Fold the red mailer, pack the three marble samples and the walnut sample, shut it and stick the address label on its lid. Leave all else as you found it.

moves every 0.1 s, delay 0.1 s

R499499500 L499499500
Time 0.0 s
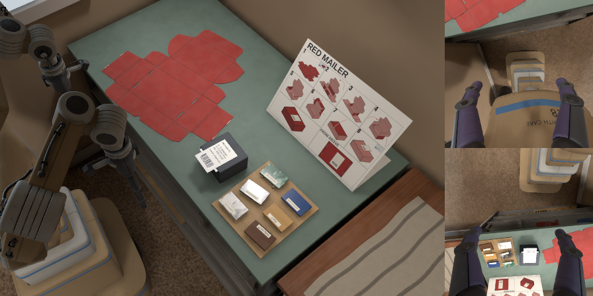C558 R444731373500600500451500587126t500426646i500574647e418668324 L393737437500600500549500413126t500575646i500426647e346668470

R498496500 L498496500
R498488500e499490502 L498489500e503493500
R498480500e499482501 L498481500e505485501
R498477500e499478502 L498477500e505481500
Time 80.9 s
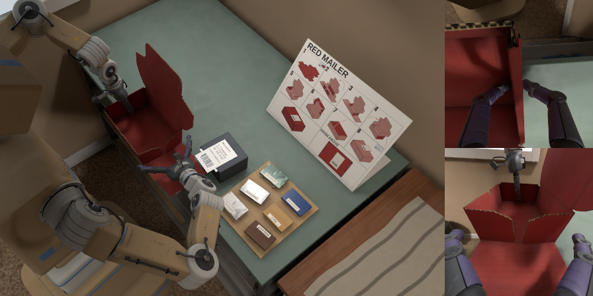C558 R452797436443524578581500559126t500403631i500596633e483760327 L415800485513599509441500581010t500512644i500485646e360708495

R498493503 L490498517500501500500e490497505
R498495502 L493498510
R499496500
L498499501
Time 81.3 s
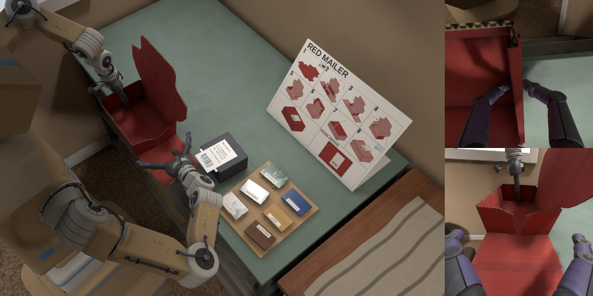C558 R451794438443524579581500558126t500403631i500596633e483760327 L411800493513599509442500582010t500512644i500485646e355707498

hold
hold
Rt500504505i500488509
Rt500517513i500474514
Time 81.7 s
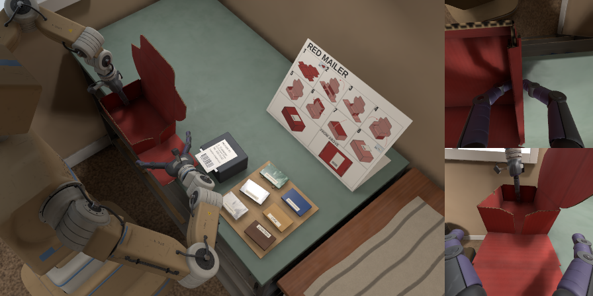C558 R451794438443524579581500558126t500404631i500596633e484760327 L410800493513599509442500582010t500512644i500485646e354707498

Ri500467514
Rt500515509i500463511
Rt500515507i500468505
Ri500473500
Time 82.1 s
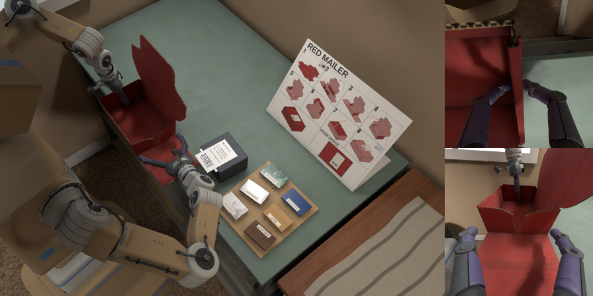C558 R451794438443524579581500558122t500421644i500560649e484760327 L410800493513599509442500582010t500512644i500485646e354707498

Rt500510504i500480497
Rt500508502
Rt500509502
Rt500509501
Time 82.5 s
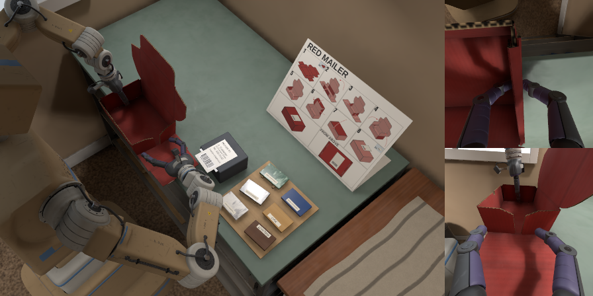C558 R451794438443524579581500558085t500435649i500536647e484760327 L410800493513599509442500582010t500512644i500485646e354707498

Rt500510501
Rt500511500
R499494500499500499500t500501496i500501500 Lt500491496i500517492
R499473500495500496500t500508496 Lt500494498i500513494
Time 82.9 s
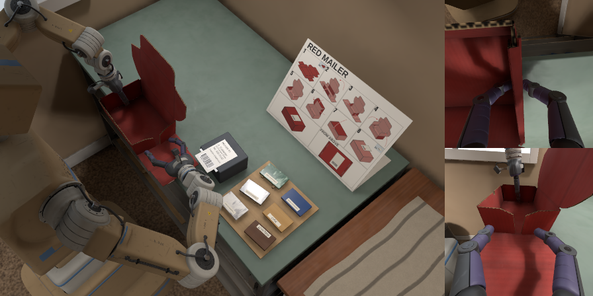C558 R451794438443524579581500558071t500448650i500535647e484760327 L410800493513599509442500582010t500512644i500485646e354707498

R498453502491500493500t500510496 Lt500496499i500511496
R486458514492500494500t500513499 Lt500497499i500509496
R473474529495500497500t500511499 Lt500497499i500508497
R465489538498500499500t500501500i500495499 Lt500498499i500507497
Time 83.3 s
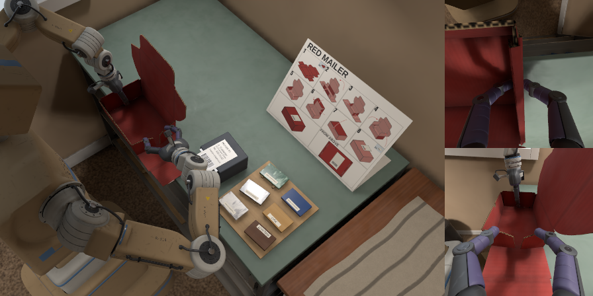C558 R448779442446536576581500558061t500458646i500536647e488753331 L410800493513599509442500582012t500513645i500484646e354707498

R462496543t500504500i500501500e493509552 Li500506497
R463501544t500503500i500496500e488508552
R463504545t500503500i500502500 Li500505498
R462505547i500502500 Lt500498499
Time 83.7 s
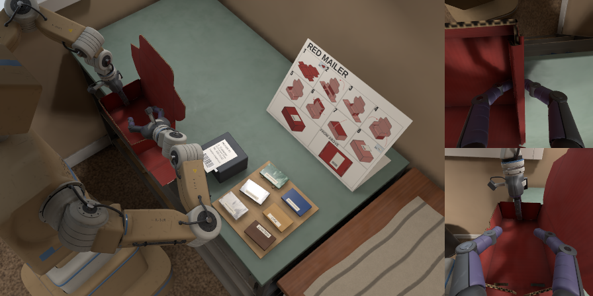C558 R432778461446537575581500559054t500463646i500534646e485756352 L410800494513599509442500582014t500514645i500483646e354707498

R462506547
R463505547
R466505544e470497545 Lt500498500
R475503533
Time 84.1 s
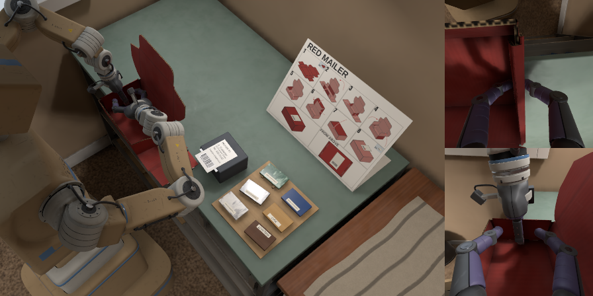C558 R416781482445537575581501559056t500463646i500536646e473759374 L410800494513599509442500582014t500514645i500483646e354707498

R484502521
R492505510 Li500505498
R498508502
R500509499
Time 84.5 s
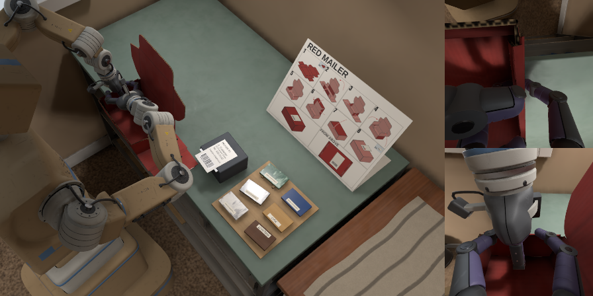C558 R410783491446537575581500558056t500463646i500536646e466758385 L410800494513599509442500582015t500514646i500483646e354707498

R501509499
R500512498
R500515498
R501516498i500500501
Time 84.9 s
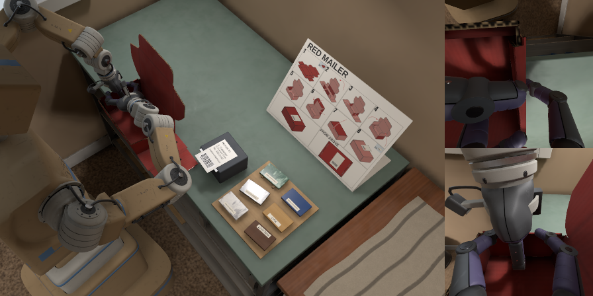C558 R410784491445535576581500558056t500463646i500536646e465760384 L410800494513599509442500581014t500515646i500484645e354707498

Lt500496498i500503499
Lt500495498i500503499
Rt500501500i500501501 Lt500494498i500504499
R500515498 Lt500493498i500505499
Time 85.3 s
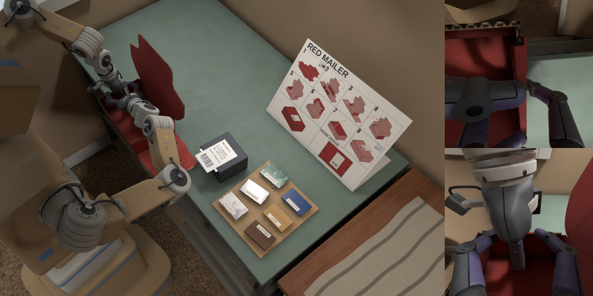C558 R410784491445534576581500558056t500463646i500535646e464760384 L410800494513599509442500581012t500514646i500486645e354707498

Lt500493497i500506498
Rt500502501 Lt500492497i500507498
hold
Lt500492497i500504498
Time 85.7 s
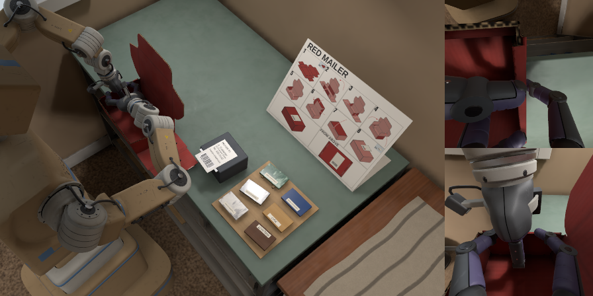C558 R410784491445534576581500558056t500463646i500535646e464760384 L410800494513599509442500581008t500513645i500489644e354707498

Ri500502501 Li500503499
Rt500502500
Ri500502502 L501499498
L501500498
L501501498
L501502498
L501502498i500502499
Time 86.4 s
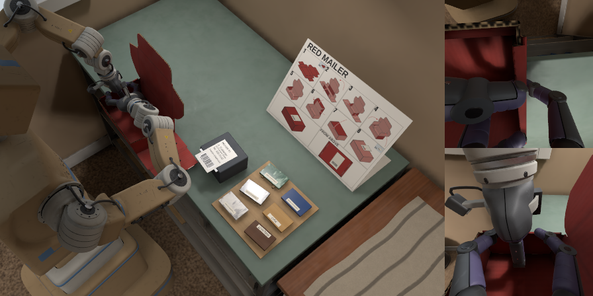C558 R410784491446534577582500558056t500463646i500535647e464760384 L410801494513599509442500581007t500513645i500489644e355707498

Ri500503501 Lt500493497
hold
Rt500502499
Li500501500
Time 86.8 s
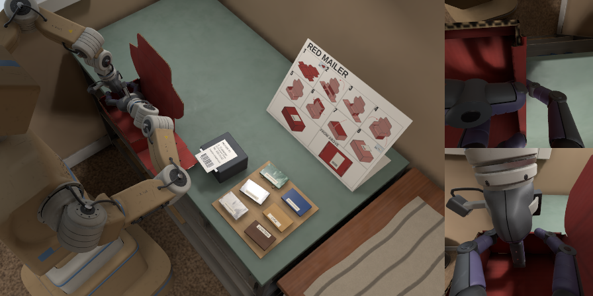C558 R410784491446534577582500558056t500463646i500536647e464760384 L410801494513599510442499581006t500512645i500490644e355707498

hold
Rt500503500
R501516498i500503501
R501518497
R502520497i500503500
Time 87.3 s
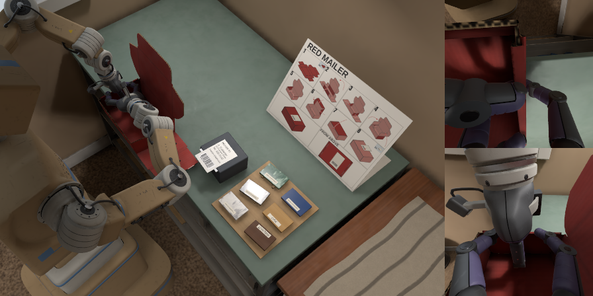C558 R410784491446534577582500558056t500463646i500536647e464760384 L410801494513599510442499581006t500512645i500490644e355707498

R502522497
hold
Ri500503501 Lt500493497
hold
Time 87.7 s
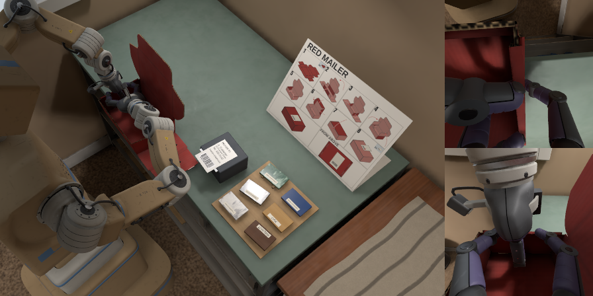C558 R410785491445533577581500558056t500464646i500536646e464761384 L410801494513599510442499581006t500512644i500489644e355707498

hold
R500506496 Lt500497499i500501500
R501494493i500503502 Lt500500501i500501500
R507490485t500501500e515493491 Lt500503500i500498500
R516488473t500499500i500500501 Lt500505500i500496500
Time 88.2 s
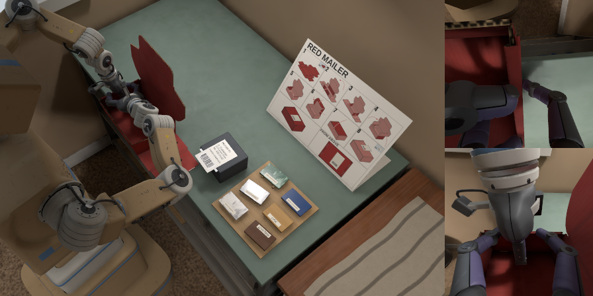C558 R411783488446537576582500558057t500466646i500539648e467759382 L410802494513599509442500582008t500513645i500489645e355708498

R524487462t500498500i500497499 Lt500512500i500488501
R528484459 Lt500518501i500481501
R528481459 Lt500514501i500479501
R524481464t500499500 Lt500507501i500483501
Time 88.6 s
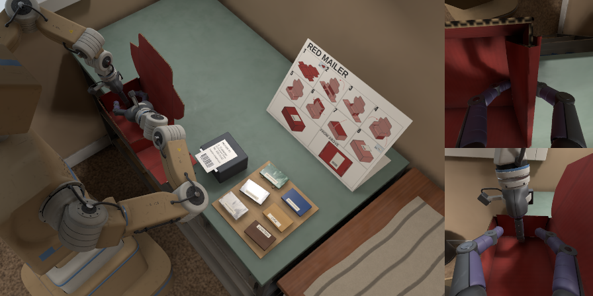C558 R421777473447537576582500557056t500464646i500536647e476759370 L410801493513599509442500582036t500527645i500475646e355707498

R515488478 Li500488500
hold
Li500498500
Li500501501
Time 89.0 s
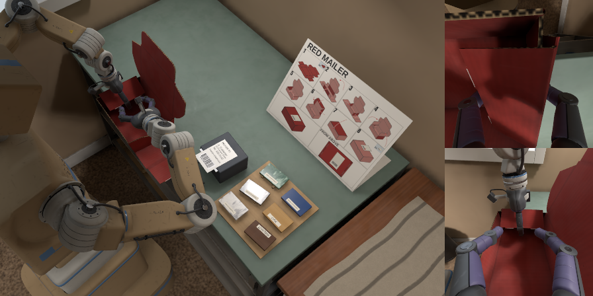C558 R427774466446537576582500558056t500464646i500536647e482757361 L410801494513599509442500581054t500531646i500460646e355707498

Li500504501
Li500505501
R500499499 Li500507500
Li500507500
Li500507500
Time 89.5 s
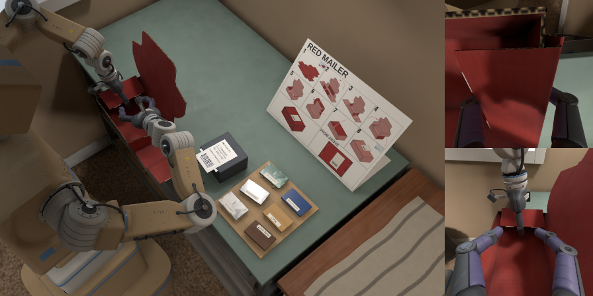C558 R427774466446537576581500558056t500464646i500536647e482757361 L410801493513599509442500582049t500531646i500465647e355707498

Lt500497499
Lt500494499i500508499
Lt500492498i500509498
L499499499500501500500t500497499i500504499
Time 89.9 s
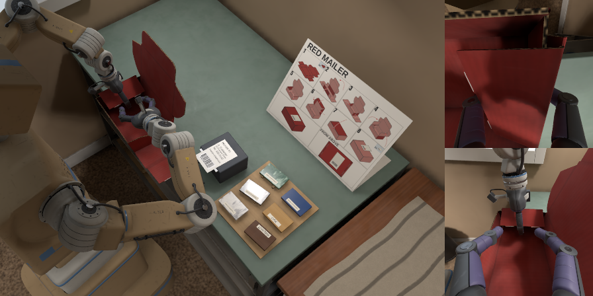C558 R427774466446537576581500558056t500464646i500536647e482757361 L410801494513599509442500581044t500530646i500469646e355707498

L499498499t500501500i500497501
L500497498500501500500t500504500i500493501
L501496497500501500500t500506500i500492501
L502495496t500513500i500488500
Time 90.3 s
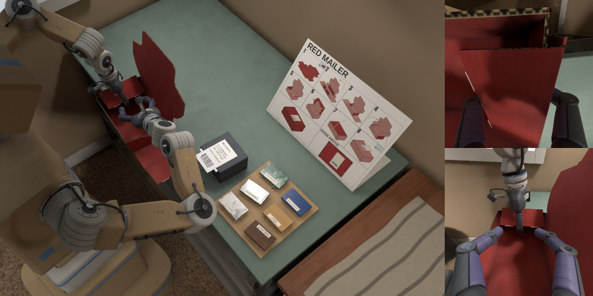C558 R427774466446537576581500558056t500464646i500536647e482757361 L410801493513599509443500582049t500532646i500467646e355707498

L502495496t500522500i500483500
L501495496t500516500i500487500
L501495496t500511500
L501494495
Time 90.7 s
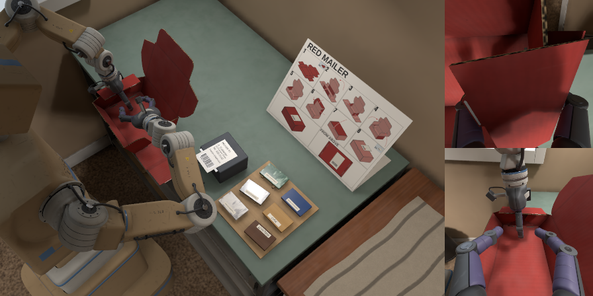C558 R427774466446537576581500558056t500464646i500536647e482757361 L411799492513599509443500582084t500552646i500451647e355706498

L502493495
L502492496t500499500
L501489496
L501484496t500497500
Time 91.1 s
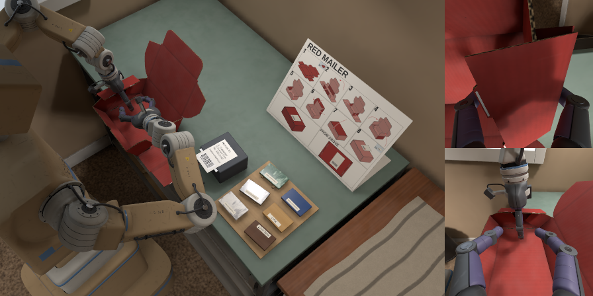C558 R427774466446537576581500558056t500464646i500536647e482757361 L412796490513599509443500582087t500554646i500450647e356705497

L501477497t500497500
L500469498t500497500
L500460499
L500457499e495474492
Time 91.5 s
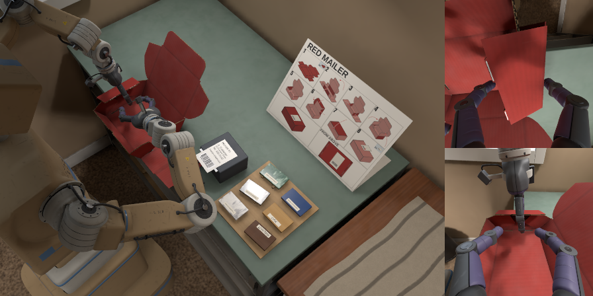C558 R427774466446537576581500558056t500464646i500536647e482757361 L413785489513599509444500583085t500551646i500450647e355699496

L499458499e495470488
L499468499e497475488
L499484499
R500498499
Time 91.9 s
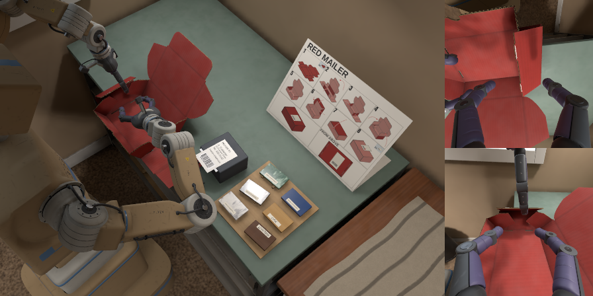C558 R427774465446537576581500558056t500464646i500536647e482757361 L413770489513599509444500583084t500551646i500450647e352687491

hold
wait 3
L500499499
hold
hold
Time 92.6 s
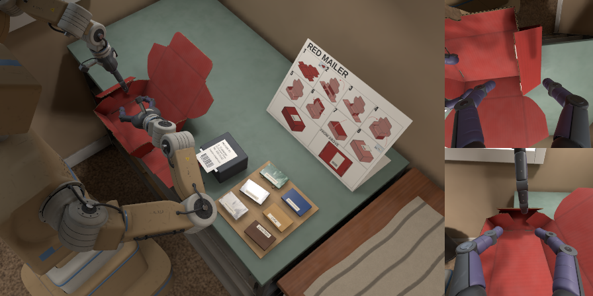C558 R427774465446537576581500558056t500464646i500536647e482757361 L413770489513599509443500583084t500551646i500450647e352686491

hold
R515498481500499500500e510493481 Lt500489500i500512500
R531497463500498500500 L500499496
R537496455500497500500 L509497481500498500500i500512500
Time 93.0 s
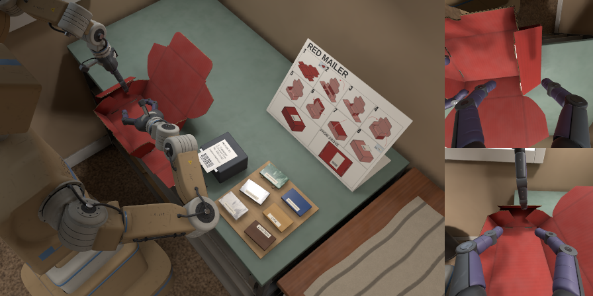C558 R432773460446537575581500559056t500464646i500536647e484756357 L413770489513599509443500583074t500545646i500455647e353686491

R536498456 L517496468500495500500t500495500i500512500
R537505456500500500500 L520499462500495500500t500491500i500505500
R533513460500502500500 L520503463500496500500t500496500i500505500
R525526470502503501500 L521511466500497499500t500495500i500503500
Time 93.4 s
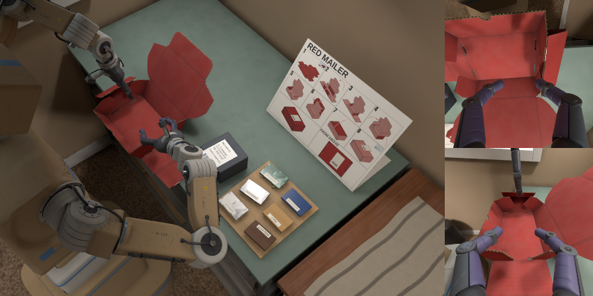C558 R448775441445537575581500559056t500464646i500536647e489751336 L421770476512599510439500579052t500535646i500466647e361686485

R514537484504503503500 L520521472500499499500t500497500i500506499
R504546497505502504500e489520495 L515530480t500487497i500520495e523518487
R497548507506500504500 L509535487t500495499i500508498
R493539510505500503500 L504539492t500501500i500496501
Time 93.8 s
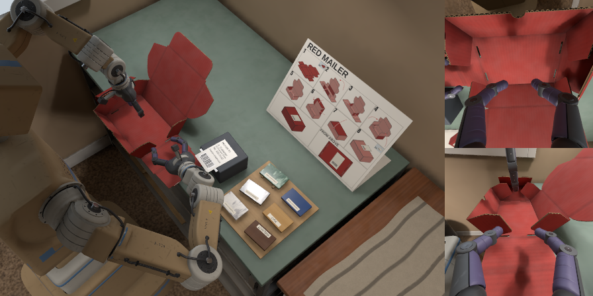C558 R453792436446530579582500557056t500464646i500536647e486756325 L429781465512599510437500578033t500527645i500478645e372692478

R492524509503500501500 L502540496
R495511505501500500500 L500536498t500504501i500492502
L499529499
L498522500
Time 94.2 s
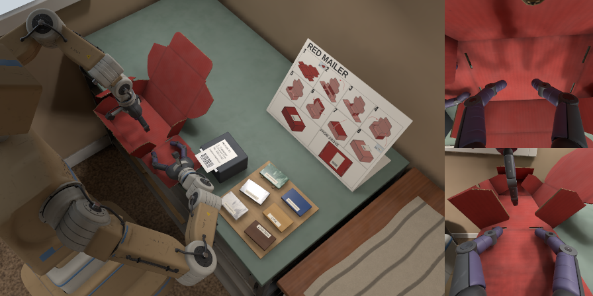C558 R451802439445526579582500557056t500464646i500536647e482763330 L430797463512599510437500578044t500531646i500470647e378703477

L498515500
L498508500
R499499501
Lt500500501
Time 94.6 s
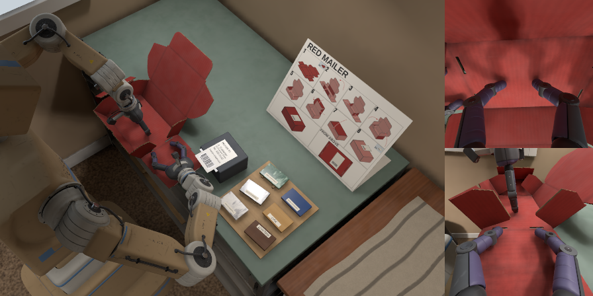C558 R451802439445526579582500557056t500464646i500536647e482763330 L430801463513599510437500578044t500531645i500470646e379707478

Lt500498500i500503500
Lt500494499i500510499
Lt500490498i500516497
Lt500488498i500517496
R498498501 L498506500
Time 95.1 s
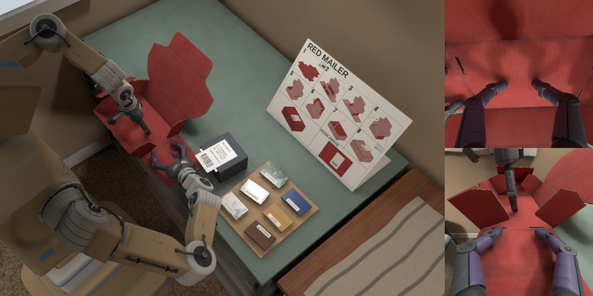C558 R451802439445526579582500557056t500464646i500536647e482763330 L430802464512599511437499578035t500529644i500477644e379707477

Lt500494500i500501500
R499498500 Lt500506503i500484505
Lt500507503i500484505
Lt500507503i500487503
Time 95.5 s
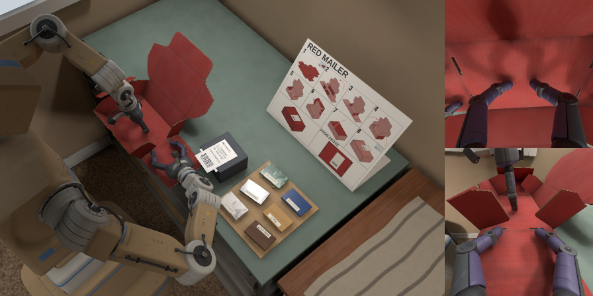C558 R451801440445526579582500557056t500464646i500536647e482763330 L430802464511599511437498578031t500528645i500480644e379707477

Lt500506502i500488502
Lt500505502i500487502
L499499500500500500500t500505502i500488502
Li500488502
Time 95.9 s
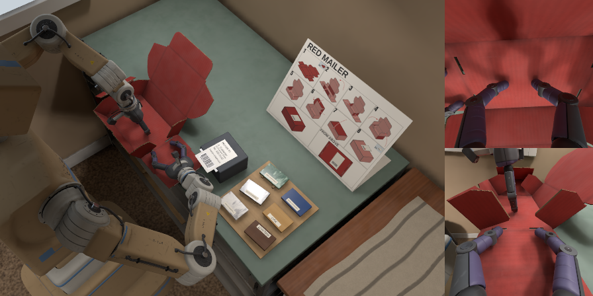C558 R451801439445526579582500557056t500464646i500536647e482763330 L430801463511599511437498578040t500530646i500473645e379707477

Li500490502
L498500500t500501500i500491502
Lt500499500i500492502
L498502500i500493502
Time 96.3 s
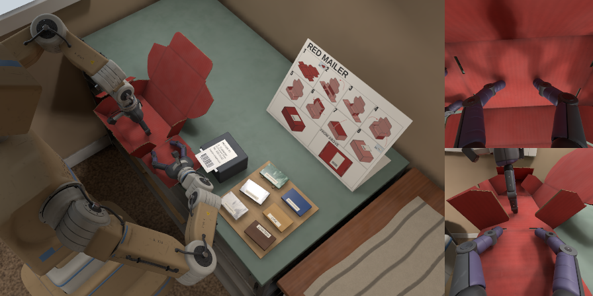C558 R451801440445526579582500557056t500464646i500536647e482763330 L430801464512599511437498578049t500534647i500468646e379707477

L498506500499500499500t500498499
L498508500498500499500
R498500500 L498509499i500494502
Lt500498500i500495502
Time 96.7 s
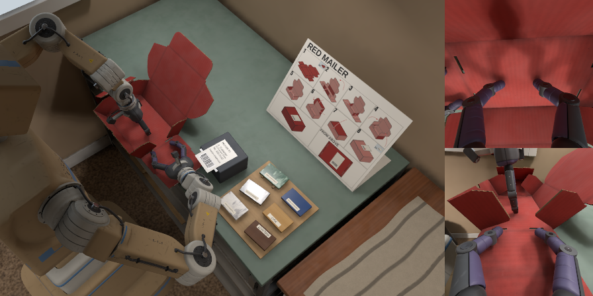C558 R451801439445526579582500557056t500464646i500536647e482763330 L430801464513599510437500578049t500533646i500468646e378707478

Lt500497500
hold
Rt500492500i500508500 Li500496503
Rt500483500i500520500 Lt500496500
Rt500469500i500528500
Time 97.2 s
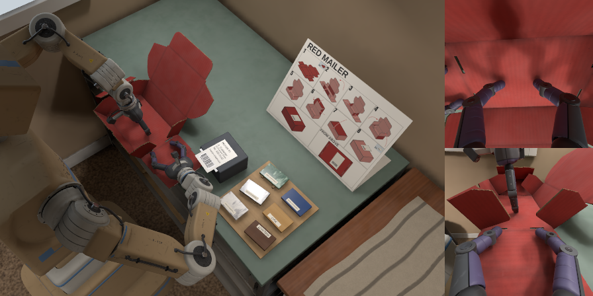C558 R451802439445526579582500557063t500460646i500539647e482763330 L430801464513599510437500578049t500533646i500468646e378707478

Rt500466498i500533498 Lt500495501
Rt500463489i500534490 Lt500494500
Rt500468483i500534485 Li500496502
Rt500477485i500527485 L498509499t500493500i500497502
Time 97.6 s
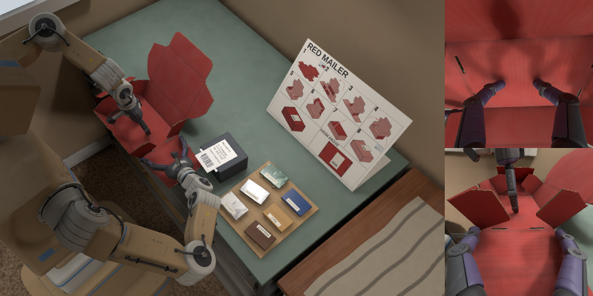C558 R451802439445526579582500557126t500418641i500578643e482763330 L430801464513599510437501578048t500533646i500468647e378707478

Rt500486489i500518489
Ri500510493
L498509499t500493499i500498502
Rt500499498
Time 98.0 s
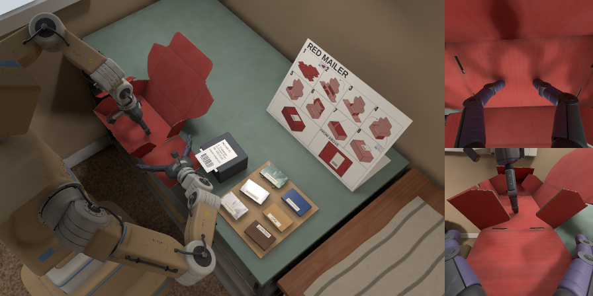C558 R451802439445526579582500557126t500399627i500601630e482763330 L430801464513599510437500578048t500533647i500468647e378707478

R497500503500499500500 Lt500492499i500499502
R492504513500498500500
R487507521500497500500 Li500499502
R485504521
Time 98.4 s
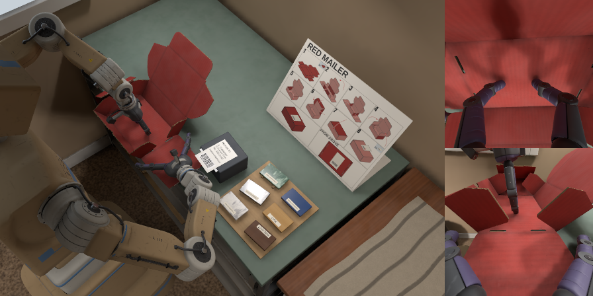C558 R449803443443525578581500559126t500398626i500602629e481764334 L430801464513599509437501578046t500531646i500468647e378707478

R486501517
R492499508 Li500500502
hold
hold
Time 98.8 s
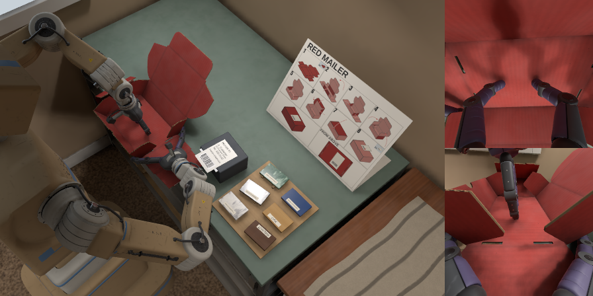C558 R444804449442526578580500560126t500398626i500602629e479767341 L430801464513599509437501578046t500530646i500468647e378707478

Lt500495499i500501501
R499498501t500508507i500490506
R499496501t500512510i500487508
R499494501t500512510i500487509
R498493501500499500500t500505503i500491506
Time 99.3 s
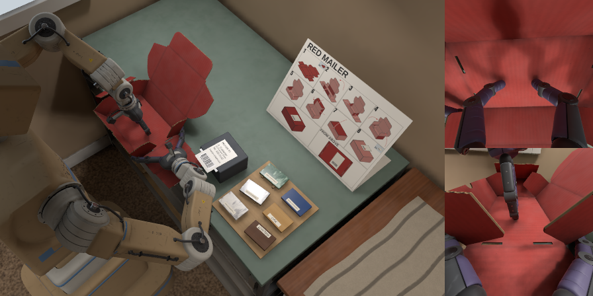C558 R445803449442526578580500560126t500404631i500596633e480767340 L430801464513599509437501578045t500530646i500468646e378707478

R498493502t500514507i500474513 Lt500495500i500501502
R497492502t500524510i500455516
R497491500t500525510i500453515 Lt500496500
R496491500501499500500t500528511i500451511
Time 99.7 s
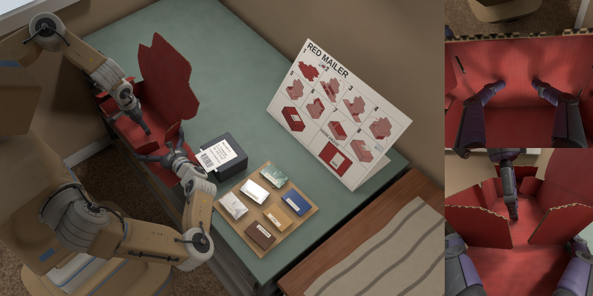C558 R445802448442526578580500560126t500413636i500587638e480766340 L430801464513599509437501578045t500531646i500469647e378707478

R496491501502499501500t500528510i500454508 Li500501501
R496489501
R496487501
R497487500t500530510i500451509
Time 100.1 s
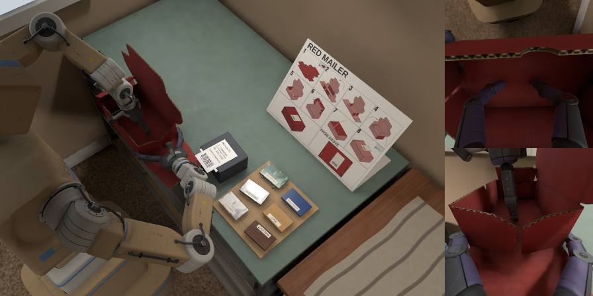C558 R445801448442525578580500559126t500415638i500582640e480766339 L430801463513599509437501578045t500531646i500469646e378707478

R498487501
Li500502502
hold
R498490501 Li500502503
